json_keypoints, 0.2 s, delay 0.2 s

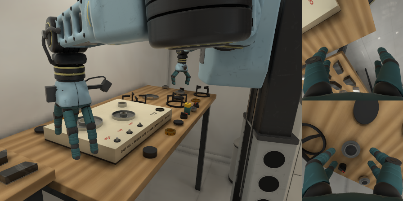R 233 -725 85, 0 2 -100, 93 37 1, 78, tips 19 -48 131, 19 47 131, -19 47 131, -19 -47 131. L 388 325 144, 0 0 -100, -76 65 0, 112, tips 19 66 131, 19 -66 131, -19 -66 131, -19 66 131. Base. Camera 135 712 361, 20 -94 -28, -98 -21 3
{"right": {"points": [232.5, -727.1, 204.8, 186.7, -743.0, 84.4, 278.4, -706.9, 85.2], "thumb": [18.8, -47.5, 131.3], "index": [18.6, 47.2, 130.8], "middle": [-18.6, 47.1, 131.4], "ring": [-18.6, -47.4, 131.0]}, "left": {"points": [387.8, 325.1, 263.7, 338.0, 368.1, 143.6, 438.0, 282.4, 143.7], "thumb": [18.9, 65.9, 130.8], "index": [18.6, -65.8, 131.0], "middle": [-18.6, -66.3, 131.2], "ring": [-18.6, 66.2, 131.5]}, "base": [0.0, 0.0, 0.000]}

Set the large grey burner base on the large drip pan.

{"right": {"points": [231.0, -734.4, 190.7, 185.1, -751.6, 70.7, 276.7, -715.6, 70.8], "index": [18.6, 47.5, 130.8], "middle": [-18.6, 47.2, 130.6], "ring": [-18.6, -47.3, 130.7]}, "left": {"points": [387.7, 325.3, 263.6, 337.9, 368.4, 143.6, 437.9, 282.7, 143.6], "thumb": [18.8, 66.8, 131.3], "index": [18.6, -66.1, 131.7], "middle": [-18.6, -66.2, 131.3], "ring": [-18.6, 66.1, 131.6]}}
